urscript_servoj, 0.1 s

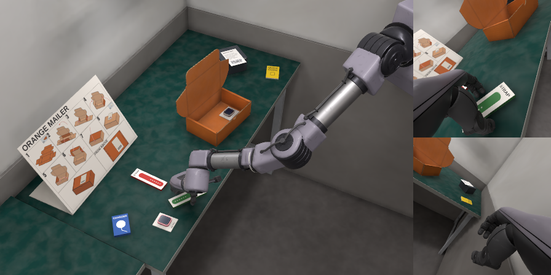R joints -24 9 128 17 -56 -11, 380 -260 916, 20 5 -98, 94 26 21, 36, tips 15 21 124, 23 72 125, 5 72 125, -13 73 121, -34 73 109. L joints -9 55 56 101 -37 -60, 318 677 796, 0 0 -100, -100 10 0, 57, tips 15 -11 124, 24 -83 125, 5 -83 125, -11 -41 66, -27 -38 59. Torso joints 551. Base. Camera -567 1194 2112, 58 -39 -71, -56 -83 0
servoj([-0.4120, 0.1522, 2.2306, 0.2975, -0.9703, -0.2001]) # right
rq_move(159) # right
set_thumb([0.015, 0.021, 0.124]) # right
set_index([0.023, 0.072, 0.125]) # right
set_middle([0.005, 0.072, 0.125]) # right
set_ring([-0.013, 0.073, 0.121]) # right
set_little([-0.034, 0.073, 0.109]) # right
servoj([-0.1655, 0.9623, 0.9793, 1.7635, -0.6542, -1.0527]) # left
rq_move(103) # left
set_thumb([0.015, -0.011, 0.124]) # left
set_index([0.024, -0.083, 0.125]) # left
set_middle([0.005, -0.083, 0.125]) # left
set_ring([-0.011, -0.041, 0.066]) # left
set_little([-0.027, -0.038, 0.059]) # left
set_torso([0.551])
set_base([0.000, 0.000, 0.0000])

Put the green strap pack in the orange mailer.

servoj([-0.4120, 0.1530, 2.2304, 0.2986, -0.9701, -0.1997]) # right
rq_move(160) # right
set_thumb([0.015, 0.020, 0.124]) # right
set_index([0.023, 0.071, 0.126]) # right
set_middle([0.005, 0.071, 0.125]) # right
set_ring([-0.013, 0.072, 0.121]) # right
servoj([-0.1642, 0.9602, 0.9789, 1.7570, -0.6518, -1.0502]) # left
rq_move(104) # left
set_thumb([0.015, -0.012, 0.124]) # left
set_index([0.024, -0.082, 0.125]) # left
set_middle([0.005, -0.082, 0.125]) # left
